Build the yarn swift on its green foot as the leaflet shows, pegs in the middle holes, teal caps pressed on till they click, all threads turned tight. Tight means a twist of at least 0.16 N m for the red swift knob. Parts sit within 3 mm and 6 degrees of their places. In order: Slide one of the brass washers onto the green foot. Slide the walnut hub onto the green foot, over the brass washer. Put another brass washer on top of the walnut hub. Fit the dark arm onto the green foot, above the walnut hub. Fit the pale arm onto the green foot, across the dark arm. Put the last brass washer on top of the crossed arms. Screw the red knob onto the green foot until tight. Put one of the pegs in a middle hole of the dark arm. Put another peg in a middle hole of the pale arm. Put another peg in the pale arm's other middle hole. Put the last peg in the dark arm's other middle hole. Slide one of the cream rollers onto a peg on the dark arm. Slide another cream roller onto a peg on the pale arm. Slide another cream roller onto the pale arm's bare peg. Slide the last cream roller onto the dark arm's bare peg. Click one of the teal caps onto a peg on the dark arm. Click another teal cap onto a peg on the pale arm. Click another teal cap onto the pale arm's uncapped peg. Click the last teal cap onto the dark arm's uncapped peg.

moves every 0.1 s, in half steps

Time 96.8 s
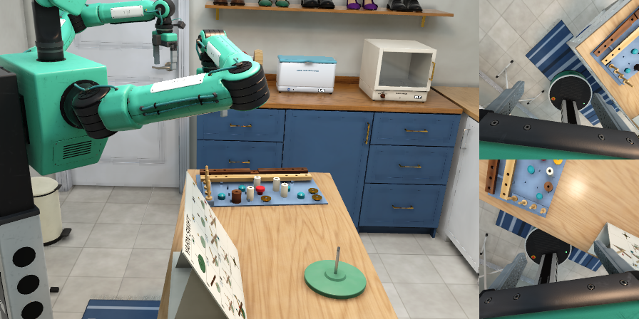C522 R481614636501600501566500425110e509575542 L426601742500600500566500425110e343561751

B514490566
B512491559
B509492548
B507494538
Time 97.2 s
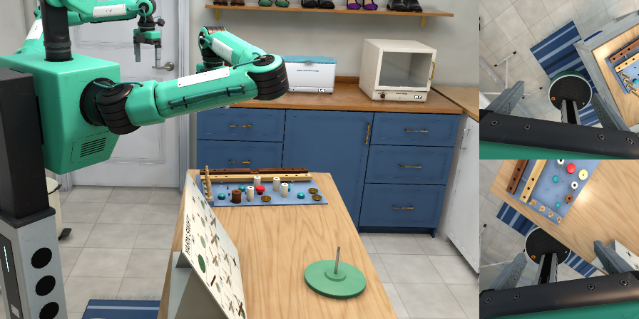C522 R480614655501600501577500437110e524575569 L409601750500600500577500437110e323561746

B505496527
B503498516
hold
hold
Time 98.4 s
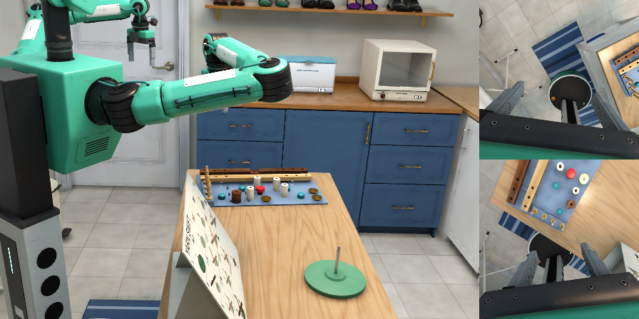C522 R485621659501600501570500428070e528578576 L404601752500600500580500440110e317561744

R553566503500536500500
R552566504502538501500
R550564503500538500500e502510494
R550564503500536500500e502508494
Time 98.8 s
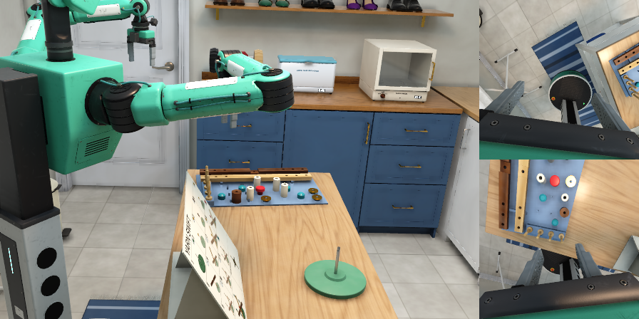C522 R496634660501600500547500412053e529584572 L404601752500600500580500440110e317561744

R550564503500536500500e502512497
R552566501500536500500e502514497
R553566503500536500500e502514497
R550566503500536500500e502514501
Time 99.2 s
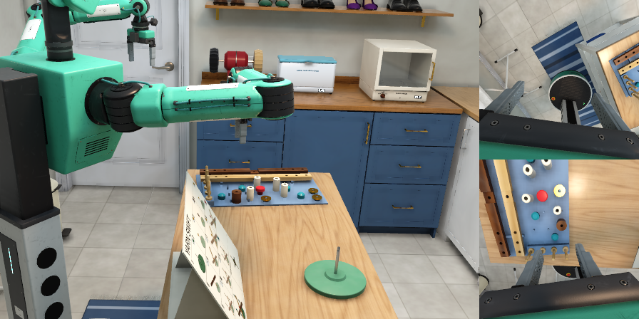C522 R506648660500600500522500402053e529589570 L404601752500600500580500440110e317561744

R550564503500538500500e502514501
R550564503500538500500e502510501
R552566501500538500500
R552566501500536500500
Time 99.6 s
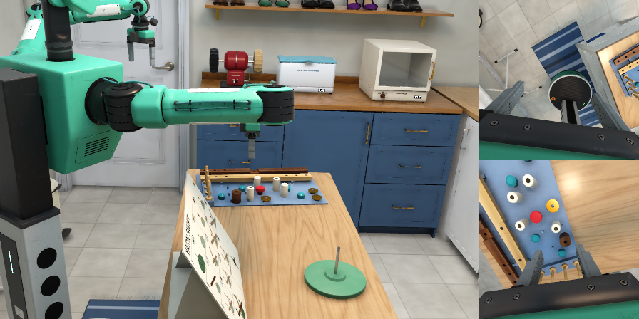C522 R517661660500600500494500400053e529593569 L404601752500600500580500440110e317561744

R550564503500536500500
R550566503501536498500
R550566503501536498500
R546564502500534500500
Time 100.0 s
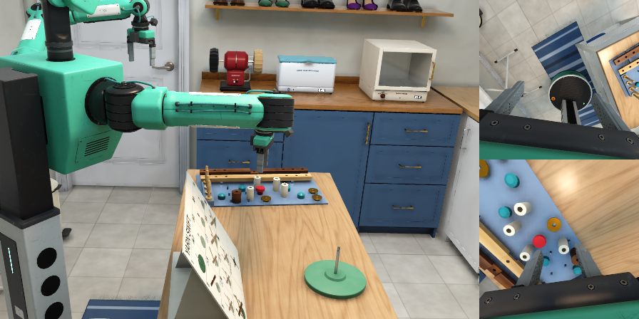C522 R527674661500600500467500405053e530598571 L404601752500600500580500440110e317561744

R535558504500524500500
R523550503500514500500
R512528501501506498500
hold
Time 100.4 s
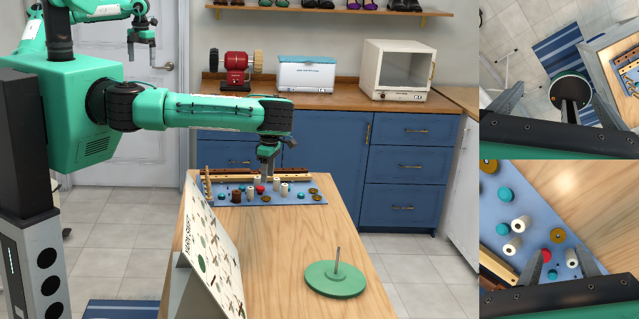C522 R531682661500600500458500409053e530602573 L404601752500600500580500440110e317561744

R503504500500500500500
hold
R503508502
R502532504
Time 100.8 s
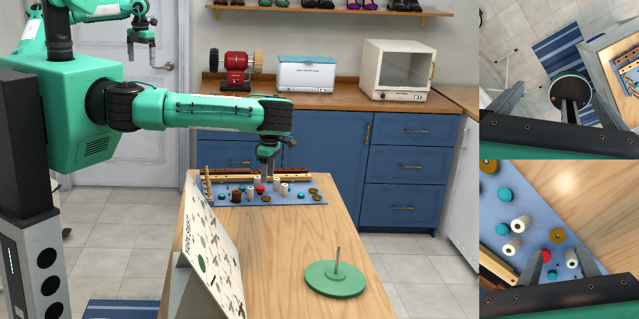C522 R531683661500600500458500409053e530602573 L404601752500600500580500440110e317561744

R502558504e500506513
R503574502e500514517
R505576504503500500500e499518514
R502568501e499514514
